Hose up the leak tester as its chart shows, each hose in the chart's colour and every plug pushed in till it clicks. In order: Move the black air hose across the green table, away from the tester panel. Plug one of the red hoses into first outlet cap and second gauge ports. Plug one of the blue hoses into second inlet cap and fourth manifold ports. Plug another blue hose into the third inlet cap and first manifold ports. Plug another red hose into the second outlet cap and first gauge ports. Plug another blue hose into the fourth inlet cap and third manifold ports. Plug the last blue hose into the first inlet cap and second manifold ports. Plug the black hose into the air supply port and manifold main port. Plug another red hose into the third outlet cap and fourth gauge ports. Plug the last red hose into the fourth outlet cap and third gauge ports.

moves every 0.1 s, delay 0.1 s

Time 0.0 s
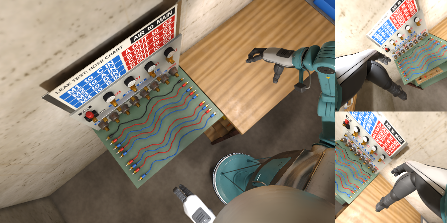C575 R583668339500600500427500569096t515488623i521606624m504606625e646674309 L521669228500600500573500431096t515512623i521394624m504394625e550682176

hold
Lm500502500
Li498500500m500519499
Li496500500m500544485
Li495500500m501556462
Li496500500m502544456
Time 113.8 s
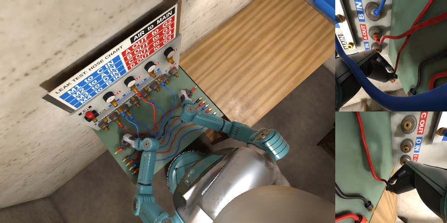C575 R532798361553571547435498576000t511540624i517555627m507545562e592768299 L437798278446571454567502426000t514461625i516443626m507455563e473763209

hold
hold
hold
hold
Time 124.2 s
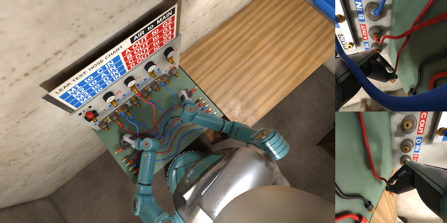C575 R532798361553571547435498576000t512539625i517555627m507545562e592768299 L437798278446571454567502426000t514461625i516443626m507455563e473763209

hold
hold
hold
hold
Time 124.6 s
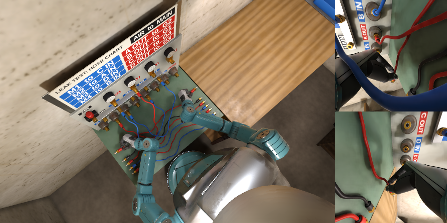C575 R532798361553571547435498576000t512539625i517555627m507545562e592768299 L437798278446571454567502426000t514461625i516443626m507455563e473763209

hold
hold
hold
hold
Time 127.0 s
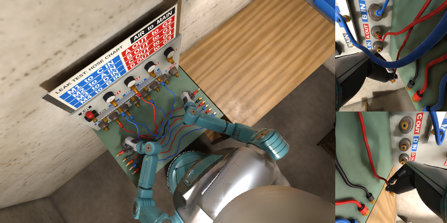C575 R536795356552571547435498576000t512539625i517555627m507545562e596769298 L441795273445571455565503424000t514461625i516443626m507455563e473764205

R528476466t504515495i502482494 L528480463499504500500t502483494i503518494
R530475464t505517494i503480493e527501486 L529479463499504500500t502481493i503520493e512505467
R528475464500500499500t505520492i504478491e523501482 L527480465499505500500t502479492i503522491e523508466
R520477467500498499500t505522491i504476490e514502481 L522483473499507500500t503476491i505524490e523506469
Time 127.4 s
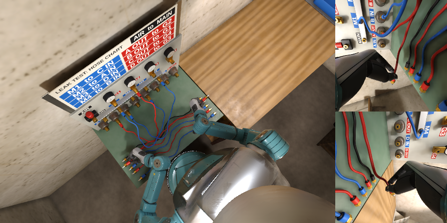C575 R548785342552571548434497575000t512539625i516554626m507545562e607770292 L453786258442571459560502420000t514461625i516443627m507455563e475765191

R508479470500496499500t506524490i505474489 L516487483500509500500t503474489i505526488e516502475
R491483476499494500500t505525490i504473488 L508492497500512500500t502477491i501523490e503497483
R476487482498491500500 L502496507499515500500t503484494i503517494
R462489487498488499500t504522491i503477490 L498498513499518500500t502487495i502514495
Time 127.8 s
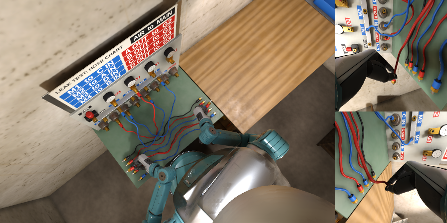C575 R549776330548572551429498570000t513539625i517553626m507545562e610770286 L459781253437571469546502411000t514461625i516443627m507455563e482766180

R454491490499486499500t503515495i502484494 L496498517500519500500
R453493491498485500500t503513496i501486495 L494496520500518500500
R457495490498484500500t503514495i501485494 L494492522500517500500
R464497488498483501500 L493486525500515500500
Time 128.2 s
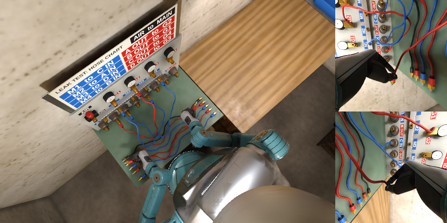C575 R530773325538572558416500554000t513539625i517554626m507545562e596771286 L456780261431571486521501402000t514462625i516444626m507455563e475762177

R471499486498482501500 L491479528500513499500
R477501484497482500500e498499507 L489471532500511499500
R481502483497482500500t503513496i501485495 L489466534500510500500t503484495i503515494
R483502483498481501500 L489466531500510500500t503482494i503517493
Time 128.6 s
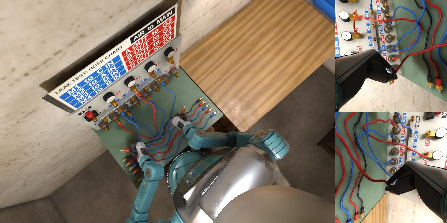C575 R517773319522574563405502530000t513539625i518555627m507545562e592771288 L452770274429571499503501400000t513462625i516444626m507455563e466759185

R484502483498481501500 L490467525500511500500t503480493i503520492
R484502483497481500500 L493470517500514499500t503478492i503522491
R484502483497482500500e501497515 L494472510500516499500t504476491i505524490
R484502483498482500500e500496517 L496475503500517500500t504474490i505526489
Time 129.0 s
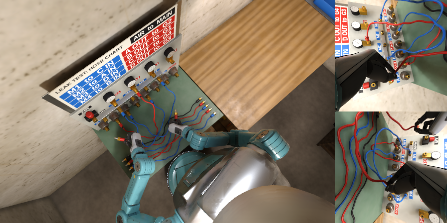C575 R510774312503577564400502503000t512538625i516554626m507545562e593770291 L448756284431571512484501401000t515461625i518443627m507455563e458754195

R483503484498481500500 L497477498500518500500
R480504487497481500500 L498478496500519499500t504475489
R477506491497481500500t504515495i503484494 L497477496500519499500
R472508498497481500500t504517494i503482493 L497478497499519500500
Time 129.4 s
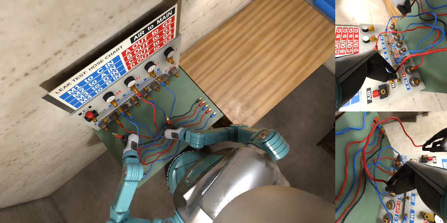C575 R501775305486578561403502475000t512538625i516554626m507545562e592769297 L447746284436571530458501409000t513460625i516443627m507455563e449745190

R468511504497482500500t504515495i502484494 L497479498499518500500
R464514509498483501500t504517494i502482493 L498482501500517499500
R463515513498483501500t505519493i504480492 L499486505500515499500
R466515517498486500500t505521492i504477491 L500491512500511499500
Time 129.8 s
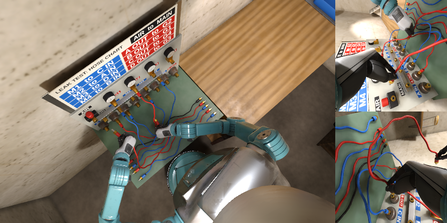C575 R486781306471580552413501451000t512539625i516554626m507545562e587765305 L447738285446572545436500423000t514461625i516444627m507455563e443736185

R471514520498490500500t505523491i504475489 L502497519500508500500
R478514522499494500500t505525490i505473488 L504502525500505500500t503480493i503520492
R483512523500497501500 L505506528t503486496i503514495
R487510521t504522491i503477490 L505508529500501500500
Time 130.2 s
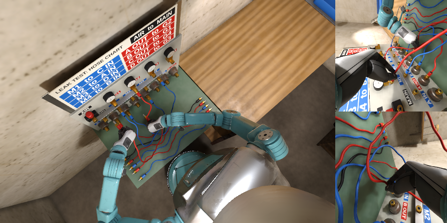C575 R475787315465581547420500440000t513539625i518553626m507545562e579760313 L447737294451572550428500430000t513461625i516443627m507455563e441735192

R490509518t503515495i502484494 L504508529500501500500
R493507513t503513496i502486495 L504506526500501500500i502515495
R495504508 L503505522500501500500
R498502504 L503504515
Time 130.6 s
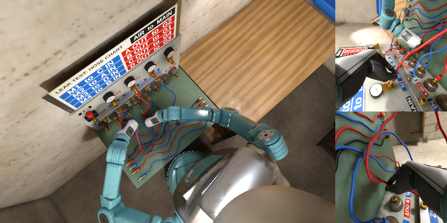C575 R470790321464581547420500439000t513539625i517554626m507545562e576757315 L449740305452572550427500431000t514461625i517443627m507455563e443737204

L502503510
hold
R500500500
hold
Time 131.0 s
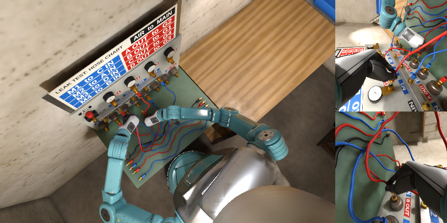C575 R470790322464581547420500439000t513539625i517554626m507545562e576757316 L450741309452572550427500431000t514461625i516443627m507455563e444738208

L500500500500501500500
hold
hold
hold
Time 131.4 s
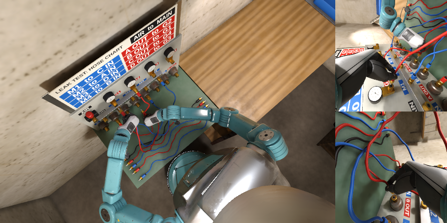C575 R470790322464581547420500439000t513539625i517554626m507545562e576757316 L450741309453572551427500432000t514461625i516443627m507455563e444738208

hold
hold
hold
hold
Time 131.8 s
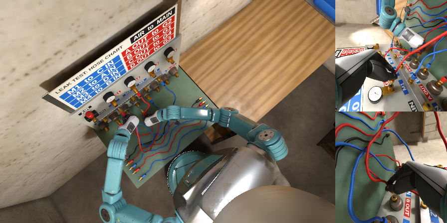C575 R470790322464581547420500439000t513539625i517554626m507545562e576757316 L450741309453572551427500432000t514461625i516443627m507455563e444738208

hold
hold
hold
hold
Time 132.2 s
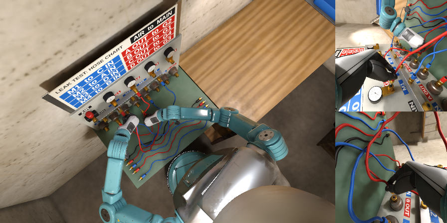C575 R470790322464581547420500439000t513539625i517554626m507545562e576757316 L450741309453572551427500432000t514461625i516443627m507455563e444738208

hold
hold
hold
hold
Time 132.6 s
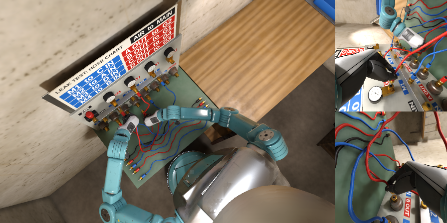C575 R470790322464581547420500439000t513539625i517554626m507545562e576757316 L450741309453572551427500432000t514461625i516443627m507455563e444738208

hold
hold
hold
hold
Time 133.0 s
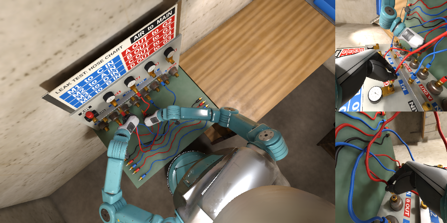C575 R470790322464581547420500439000t513539625i517554626m507545562e576757316 L450741309453572551427500432000t514461625i516443627m507455563e444738208

hold
hold
hold
hold
